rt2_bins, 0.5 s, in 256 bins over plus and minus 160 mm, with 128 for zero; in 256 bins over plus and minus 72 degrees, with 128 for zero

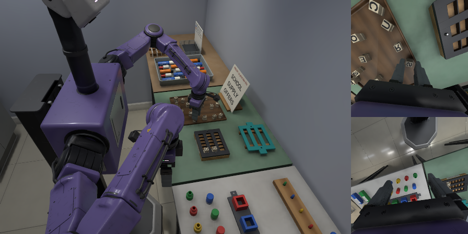R 298 -199 236, 0 0 -100, 0 100 0, 94. L 449 238 49, 0 0 -100, -47 -88 0, 27. Base. Camera 307 -588 819, 3 73 -69, 100 -3 1

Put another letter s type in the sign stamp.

0 128 128 128 128 128 128 0 128 128 111 128 128 127 181 128 128 128
